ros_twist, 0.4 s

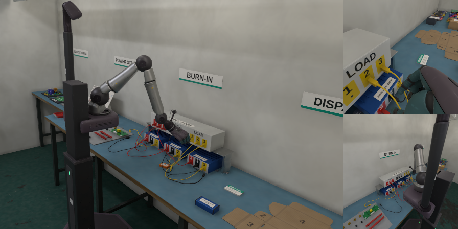R 474 -370 198, 54 14 -83, 24 -97 -1, 15, tips 15 26 124, 15 68 126, 6 43 74, -10 40 66, -21 39 59. Base. Camera -727 -1516 887, 65 70 -29, 74 -67 5

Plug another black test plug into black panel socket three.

twist: {linear: {x: -0.019, y: -0.218, z: -0.007}, angular: {x: 0.01, y: -0.04, z: 0.21}}
gripper: {position: 0.015}
thumb: {thumb_x: 0.000, thumb_y: 0.000, thumb_z: 0.000}
index: {index_x: 0.000, index_y: 0.000, index_z: 0.000}
middle: {middle_x: 0.000, middle_y: 0.000, middle_z: 0.000}
ring: {ring_x: 0.000, ring_y: 0.000, ring_z: 0.000}
little: {little_x: 0.000, little_y: 0.000, little_z: 0.000}
cmd_vel: {linear: {x: 0.000, y: 0.000}, angular: {z: 0.000}}
